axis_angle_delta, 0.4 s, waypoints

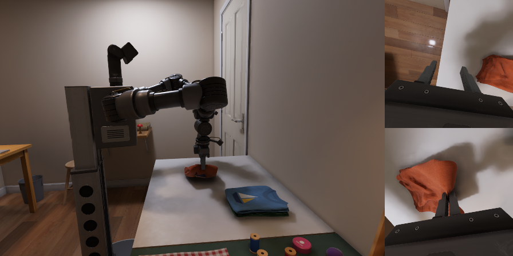R 445 -172 82, 2 12 -99, -15 -98 -12, 5. L 559 169 177, 0 0 -100, -19 -98 0, 58. Base. Camera 148 -1148 468, 24 95 -18, 97 -25 -2

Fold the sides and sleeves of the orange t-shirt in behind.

right position: 0.0 -0.3 3.7; rotation: 0.99 -0.11 0.01 0.9; gripper: 0.5
left position: 0.0 0.0 0.0
base: 0.0 0.0 0.0
